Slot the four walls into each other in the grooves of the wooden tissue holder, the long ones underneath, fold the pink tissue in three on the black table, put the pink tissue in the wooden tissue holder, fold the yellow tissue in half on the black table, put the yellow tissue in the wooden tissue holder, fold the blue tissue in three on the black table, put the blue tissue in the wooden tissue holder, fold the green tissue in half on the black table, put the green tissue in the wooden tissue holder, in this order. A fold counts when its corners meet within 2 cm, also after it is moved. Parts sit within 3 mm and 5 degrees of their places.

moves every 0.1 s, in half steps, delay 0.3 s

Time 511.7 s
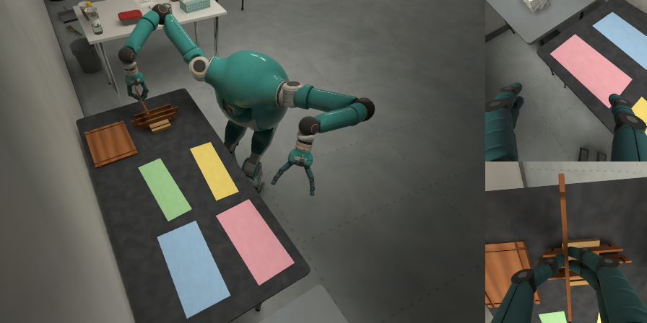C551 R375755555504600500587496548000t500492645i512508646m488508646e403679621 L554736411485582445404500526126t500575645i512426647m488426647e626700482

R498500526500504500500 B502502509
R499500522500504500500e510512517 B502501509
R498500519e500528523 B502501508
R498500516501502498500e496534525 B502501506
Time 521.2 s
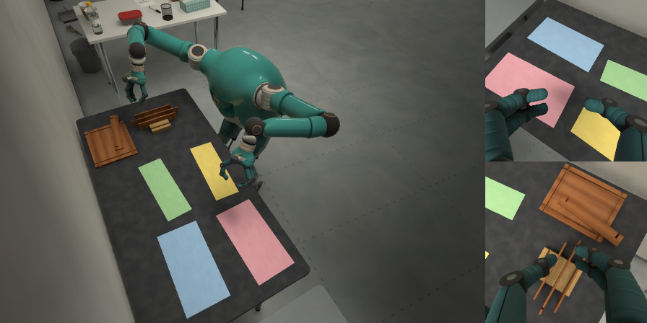C551 R374742542483594470414500551026t500478645i512521647m488521646e374703632 L483736415466582454420500560048t500533630i512468630m488468630e576700455

B496482419
B497482422
B497483426
B497484431
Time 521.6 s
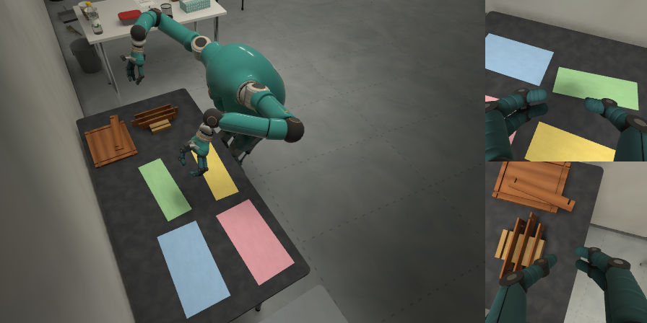C551 R366742583476594475429500570026t500478645i512521647m488521646e388703670 L441736432456582464437500577048t500533630i512468630m488468630e541700449

B498486437
B498487444
B498489452
B499490460
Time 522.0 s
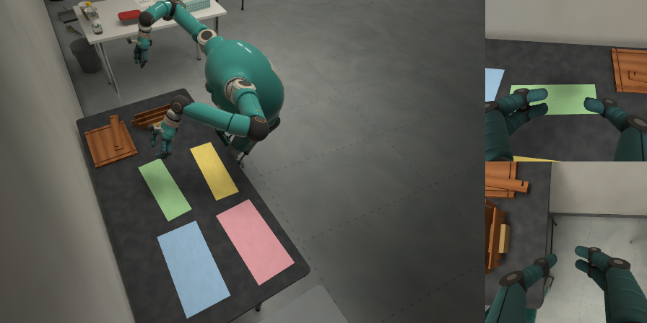C551 R367742617471594481445500584026t500478645i512521647m488521646e406703698 L409736455449582474454500589048t500533630i512468630m488468630e510700450

B499493469
B499495478
B500497488
hold
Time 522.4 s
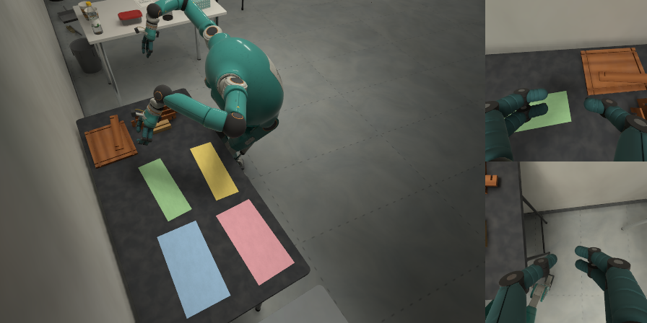C551 R371742638469594485456500590026t500478645i512521647m488521646e420703713 L392736471446582480465500594048t500533630i512468630m488468630e492700454

hold
hold
hold
hold
